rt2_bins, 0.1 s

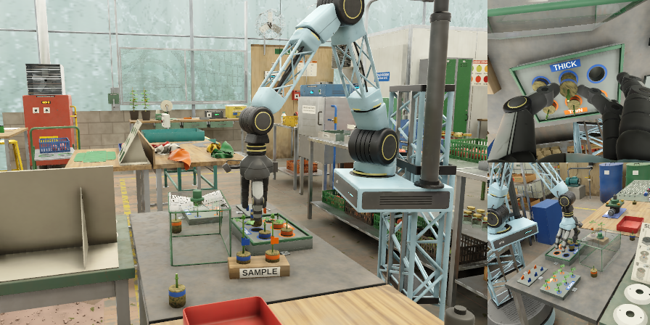R 496 265 92, 0 0 -100, 4 -100 0, 30, tips 0 -28 176, 30 95 176, 0 25 178, -30 94 176. Base. Camera 549 1517 451, -1 -99 -16, -100 1 -1

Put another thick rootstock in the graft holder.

0 128 128 125 128 128 128 229 128 128 128 128 128 128 128 128 128 128 128 128 128 128 128
